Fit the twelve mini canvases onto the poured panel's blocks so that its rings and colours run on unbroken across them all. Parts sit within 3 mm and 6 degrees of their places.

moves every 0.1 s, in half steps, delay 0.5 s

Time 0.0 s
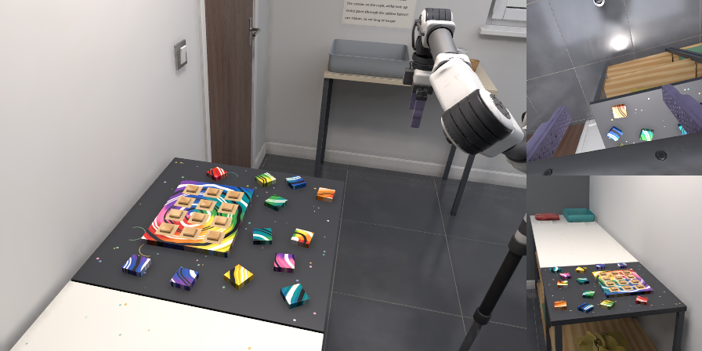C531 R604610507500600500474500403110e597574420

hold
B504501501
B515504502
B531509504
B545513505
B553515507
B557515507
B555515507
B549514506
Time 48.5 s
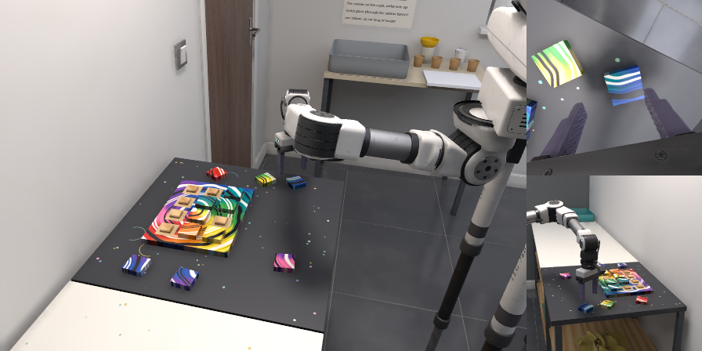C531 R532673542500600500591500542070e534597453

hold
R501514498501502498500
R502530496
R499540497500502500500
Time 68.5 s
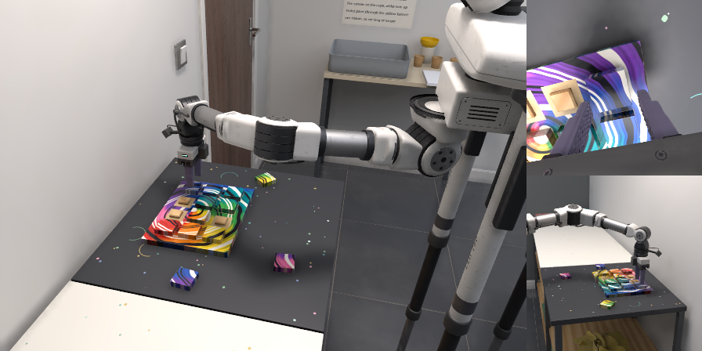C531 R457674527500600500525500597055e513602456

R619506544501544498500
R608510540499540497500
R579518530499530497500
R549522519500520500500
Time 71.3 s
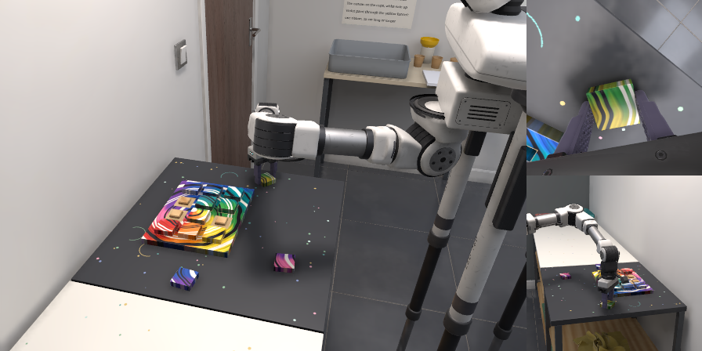C531 R510685546500600500582500557049e512602459

R445490397500540500500
R444498395500542500500
R444500395500542500500
R444500395498542499500
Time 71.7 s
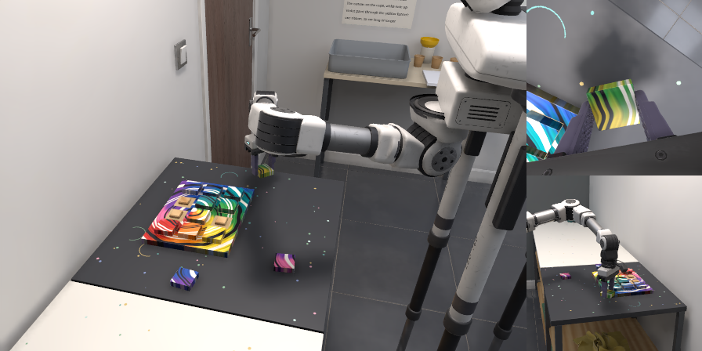C531 R507674540500600500587500550049e514596451

R444502395498542499500
R447506398500540500500
R451512407500536500500
R462518433500528500500
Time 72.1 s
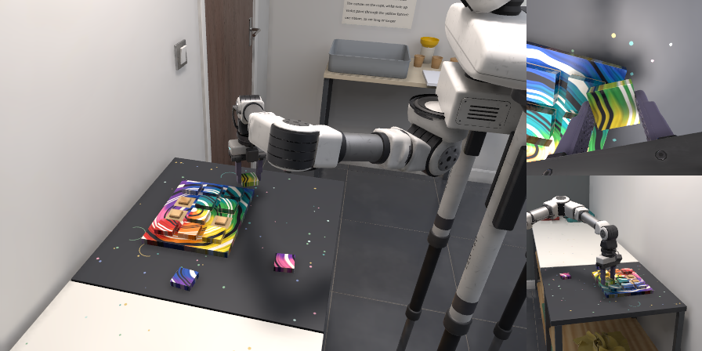C531 R496670518500600501597500523049e520595432

R478522459500518500500
R491520482
R497514494
R498508499
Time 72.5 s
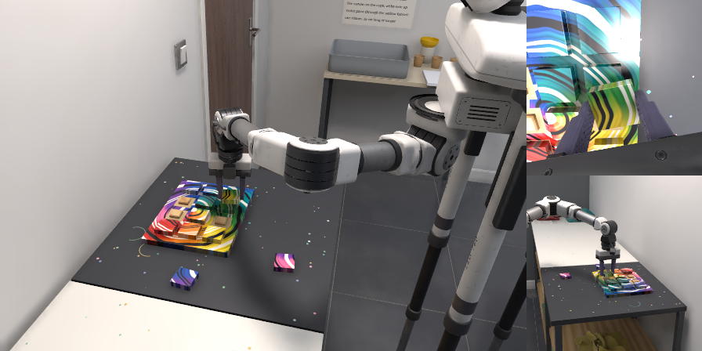C531 R484671496500600501600500493049e528597418

hold
hold
hold
R503510504
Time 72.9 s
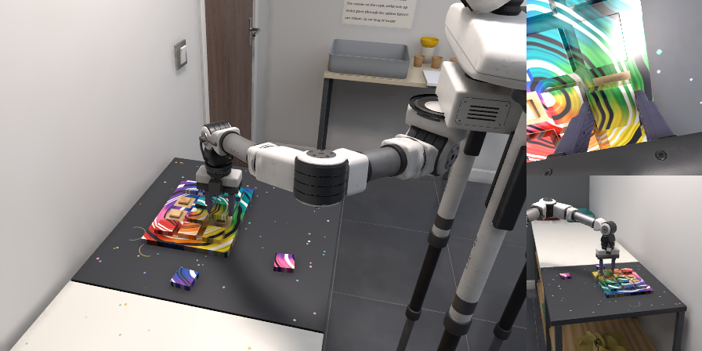C531 R479675486501600501598500479049e531600413

R504520505
R503522504
R502516501
R500514500
R500512500
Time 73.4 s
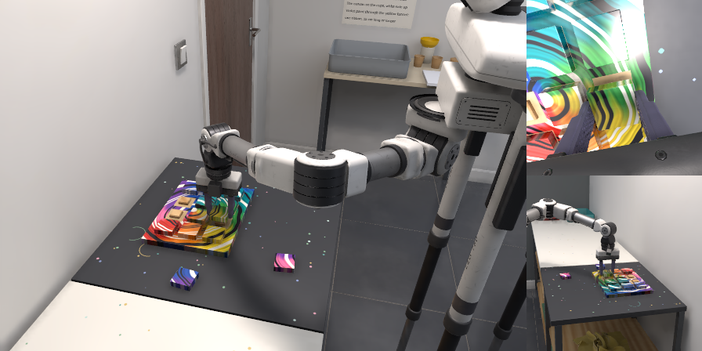C531 R479676486500600501598500479049e531600413

R500510500
R500506500500500500506
R500504500
hold
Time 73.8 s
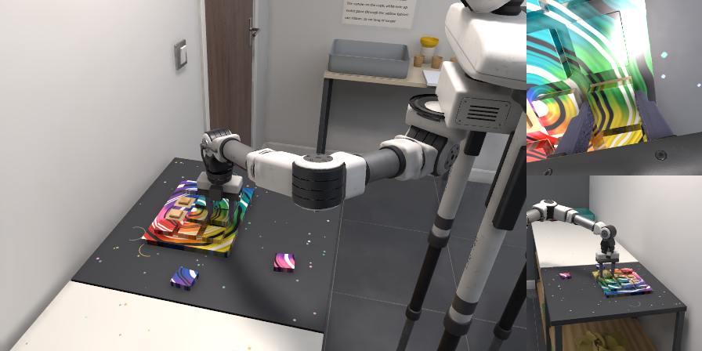C531 R479680487500600501598500479049e530602414

hold
hold
hold
R500496500
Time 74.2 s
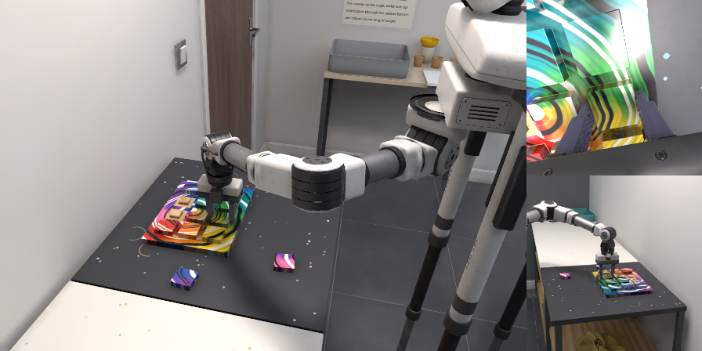C531 R479682487500600501598500479049e530603414

R500478500
R501460498
R512458490
R524468479500498500515
R547478457500496500500e542486454
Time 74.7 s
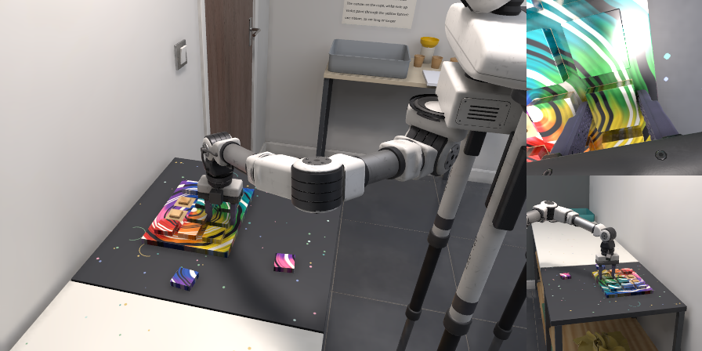C531 R479682487500600501598500479055e530603414

R568484438500496500500e563486436
R582490425500494500500e578486428
R589496420498494499500
R590500418498494499500
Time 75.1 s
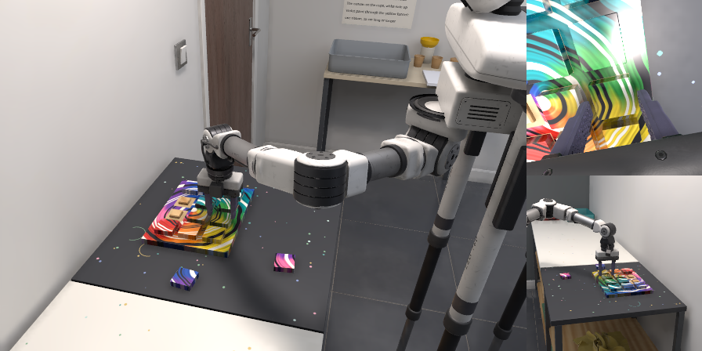C531 R480676486500600501598500479055e531600413

R589502420500494500500
R585504422500494500500
R579510430501494498500
R558516449499496497500
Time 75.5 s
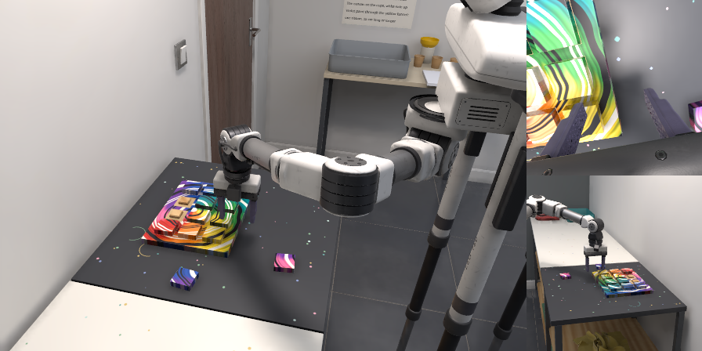C531 R493672474500600501598500482070e544596400

R534518468499496497500
R515518485
R505514496500500500500
R500508500
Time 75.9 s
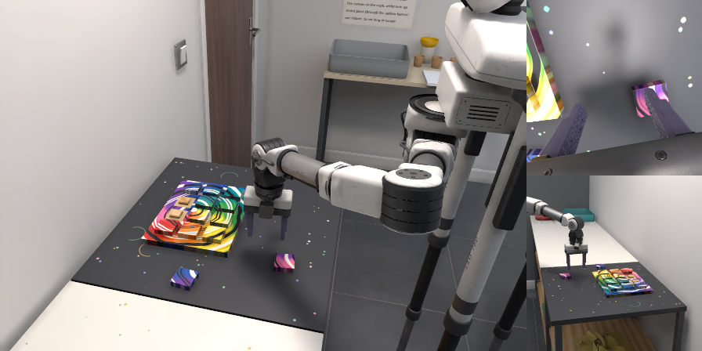C531 R512672458499600500599501487070e566594387

R500502500
hold
hold
R501512498
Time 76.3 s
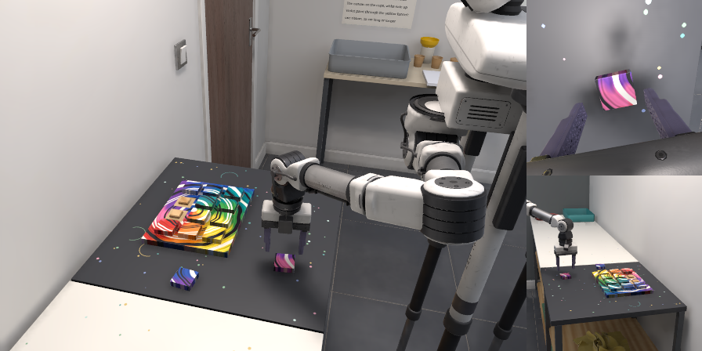C531 R521676450500600500599500489070e578594383

R504526497
R503538499500498500500
R500540500
R500530500
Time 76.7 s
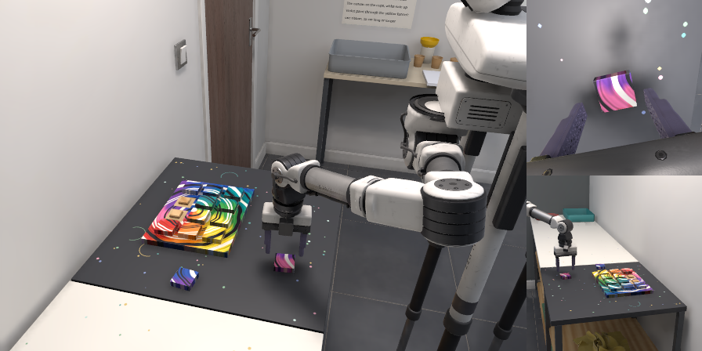C531 R521677450500600500599500489070e578595383

R500518500500500500478
hold
hold
hold
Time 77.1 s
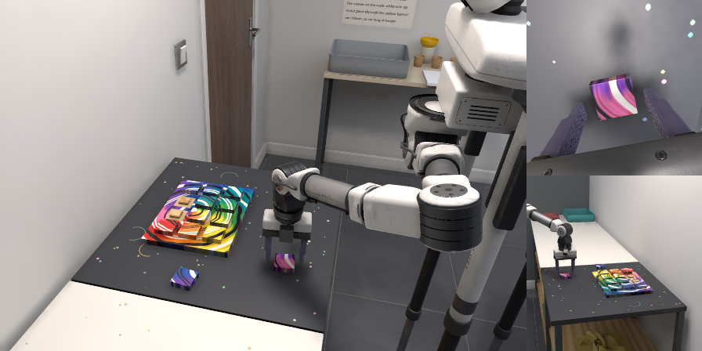C531 R521682450500600500599500490070e577597383

hold
hold
R500498500
R500484500
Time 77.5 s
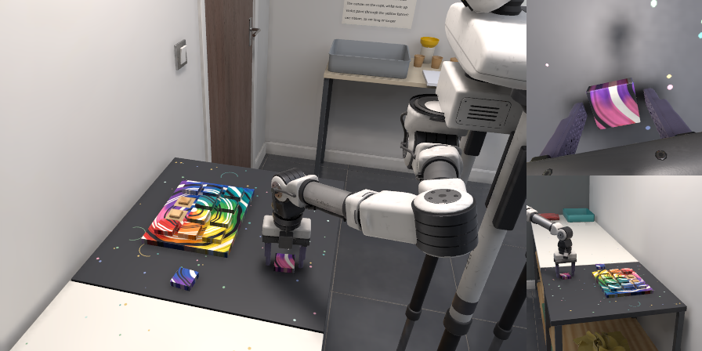C531 R521686450500600500599500490070e576599382

R497468501
R487450507
R471440517500502500500
R441446535500504500500
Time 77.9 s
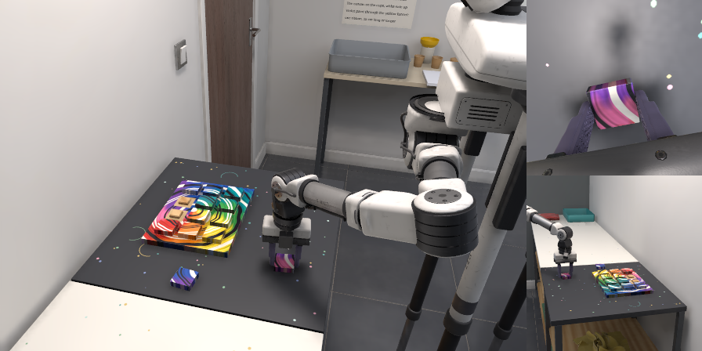C531 R521686450500600500599500490049e576599382

R414460553500504500500
R398476562500504500500
R392488566500504500500
R392496566500504500500e396522566
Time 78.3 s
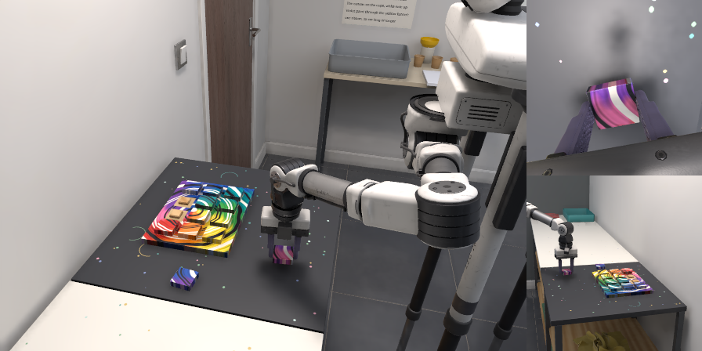C531 R520678451500600500599500490049e576596383

R391500567500504500500
R391500567500504500500
R389500567502506501500
R390502565501506503500
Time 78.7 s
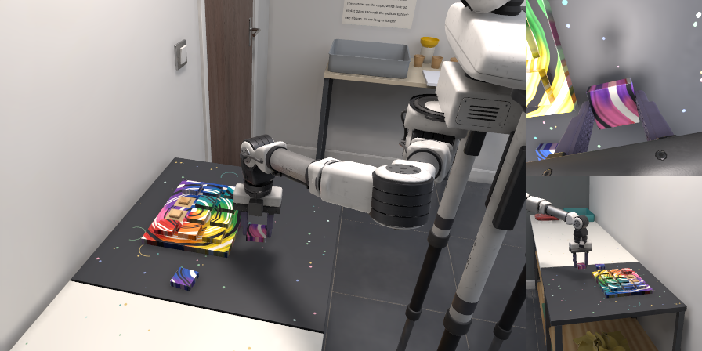C531 R501670461500600500599500487049e560593390

R391504563
R396508561499504502500
R404516556499504502500
R427524541499504502500
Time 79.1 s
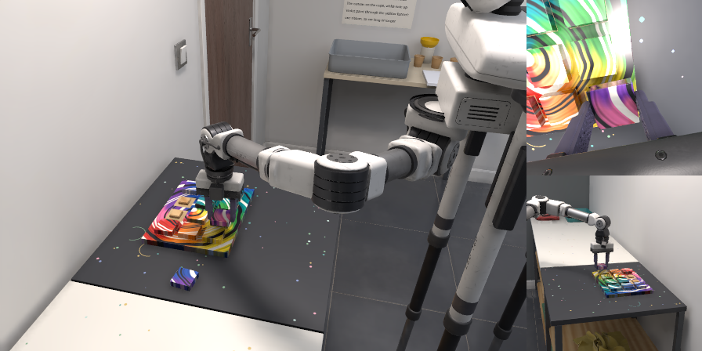C531 R478670475501600500599499484049e538597405

R454528524
R478524509
R493518501
hold
